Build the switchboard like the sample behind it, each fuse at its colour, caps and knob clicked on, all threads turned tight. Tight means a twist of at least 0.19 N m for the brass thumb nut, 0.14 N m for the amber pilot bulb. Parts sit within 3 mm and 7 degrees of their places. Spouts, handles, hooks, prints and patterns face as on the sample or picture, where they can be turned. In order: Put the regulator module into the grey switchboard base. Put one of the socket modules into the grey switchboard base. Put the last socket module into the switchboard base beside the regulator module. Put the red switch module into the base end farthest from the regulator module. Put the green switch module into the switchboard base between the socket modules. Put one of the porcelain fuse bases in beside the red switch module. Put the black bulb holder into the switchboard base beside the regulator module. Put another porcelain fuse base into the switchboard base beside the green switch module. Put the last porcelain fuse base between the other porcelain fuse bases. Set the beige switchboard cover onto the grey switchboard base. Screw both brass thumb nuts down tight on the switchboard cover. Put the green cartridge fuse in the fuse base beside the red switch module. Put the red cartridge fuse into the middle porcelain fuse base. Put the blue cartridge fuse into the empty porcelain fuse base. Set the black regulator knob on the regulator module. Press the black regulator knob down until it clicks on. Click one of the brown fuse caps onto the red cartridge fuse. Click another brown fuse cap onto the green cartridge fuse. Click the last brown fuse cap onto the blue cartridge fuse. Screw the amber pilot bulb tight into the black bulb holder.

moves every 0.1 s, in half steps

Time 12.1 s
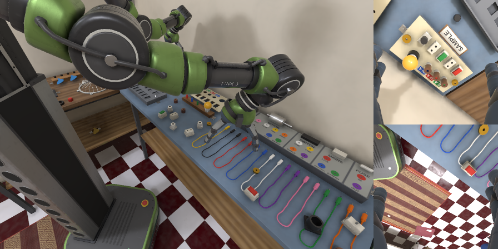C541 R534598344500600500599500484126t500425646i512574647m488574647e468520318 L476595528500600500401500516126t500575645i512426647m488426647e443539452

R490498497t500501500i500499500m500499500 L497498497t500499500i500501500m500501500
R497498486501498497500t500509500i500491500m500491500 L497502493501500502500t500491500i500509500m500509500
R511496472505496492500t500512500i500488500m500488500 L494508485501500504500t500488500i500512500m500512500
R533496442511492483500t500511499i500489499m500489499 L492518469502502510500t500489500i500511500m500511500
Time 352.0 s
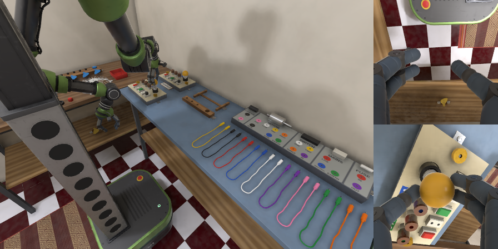C541 R446627505492597478473477407035t500474645i512526646m488526646e449558413 L386668439500600500416500446040t500529645i512472647m488472646e338567407

R502510493500560500500
R503502492500596500500t500514496i500486496m500487496
R503502490499622498500
R503502490499640498500
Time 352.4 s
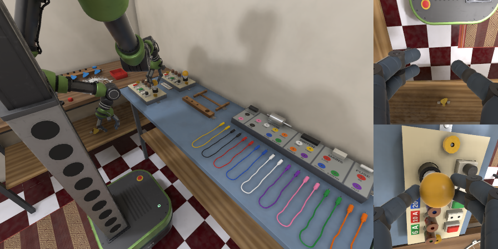C541 R447628505482597484432476431035t500474645i512526646m488526646e448557414 L386668439500600500416500446040t500529645i512472647m488472646e338567407

R502502489500648496500
R500502489499650496500
R499502487499650496500
R499502487497650499500
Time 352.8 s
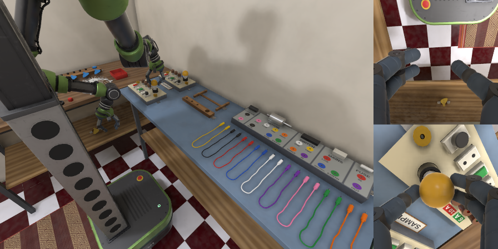C541 R447628504478597501403477501035t500474645i512526646m488526646e447554417 L386668439500600500416500446040t500529645i512472647m488472646e338567407

R497500486497650499500
R497500486497650499500
R495500487497650499500
R495500487498650501500
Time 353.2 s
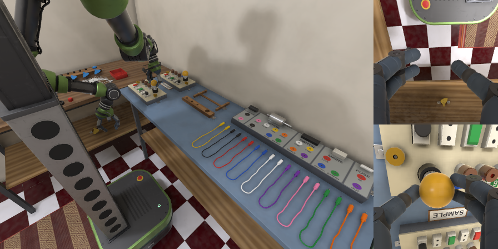C541 R446628504485598516434478571035t500474645i512526646m488526646e447550421 L386668439500600500416500446040t500529645i512472647m488472646e338567407

R494500490500650500500
R494500490500652500500
R493500492500652500500
R493500492501652502500
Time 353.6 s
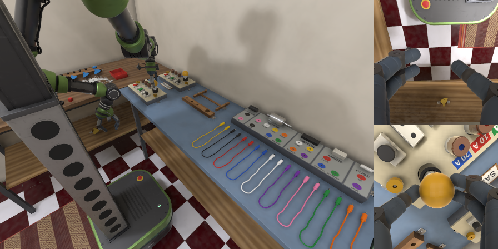C541 R446628504503598522506478597035t500474645i512526646m488526646e448547423 L386668439500600500416500446040t500529645i512472647m488472646e338567407

R493500494501650502500
R494500496501650502500
R495500498501650502500
R496502500501652504500
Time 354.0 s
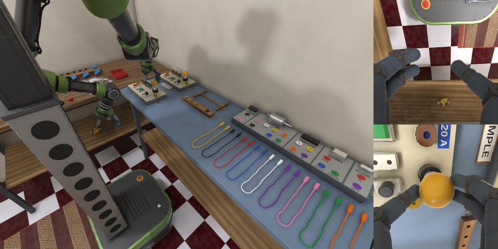C541 R445629504518597514574477563035t500474645i512526646m488526646e449549422 L386668439500600500416500446040t500529645i512472647m488472646e338567407

R496502501501652504500
R499502503503652501500
R499502503503652501500
R501502502503652501500
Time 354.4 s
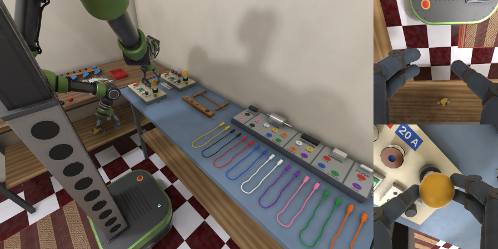C541 R445629505522597497597477489035t500474645i512526646m488526646e450553418 L386668439500600500416500446040t500529645i512472647m488472646e338567407

R501502502503650501500
R503502501503650501500
R504502500503648501500
R504502500503634501500
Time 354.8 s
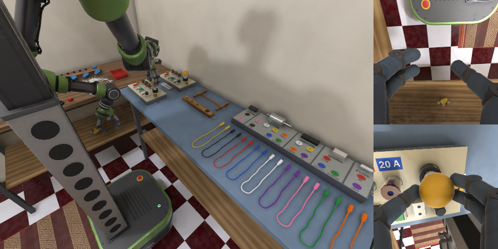C541 R446629505513597482559478423035t500474645i512526646m488526646e450557414 L386668439500600500416500446040t500529645i512472647m488472646e338567407

R504502500503614501500
R502502499502578499500
hold
hold
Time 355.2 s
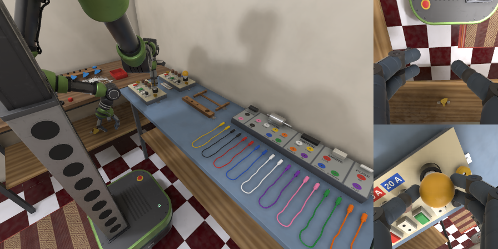C541 R446629505504598479523478405035t500474645i512526646m488526646e449558413 L386668439500600500416500446040t500529645i512472647m488472646e338567407

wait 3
Rt500511497i500490497m500490497
Rt500504499i500496499m500496499
Rt500499500i500501500m500501500
Rt500498500i500502500m500502500
Rt500496500i500503500m500503500
